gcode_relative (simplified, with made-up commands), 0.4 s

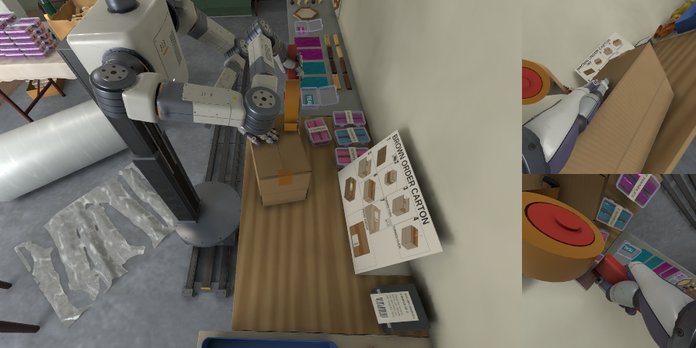R 557 143 1167, 99 0 -17, -16 37 -92, 0, tips 52 68 101, 16 34 80, 5 30 78, -8 26 75, -18 27 77. L 357 -43 955, 32 -15 -94, -85 39 -35, 29, tips 56 -104 74, 27 -143 97, 4 -153 102, -18 -145 98, -40 -123 85. Base. Camera 433 -711 1719, -5 56 -82, 100 3 -5

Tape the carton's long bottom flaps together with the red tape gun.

T1 G91 G1 X-2.2 Y-16.0 Z44.7 A1.8 B5.6 C-0.4 S0.0
T1 M100 (thumb) -1.2 -1.1 0.8
T2 G91 G1 X0.0 Y0.0 Z0.0 A0.0 B0.0 C0.0 S14.5
T2 M100 (ring) 0.1 -0.2 -0.9
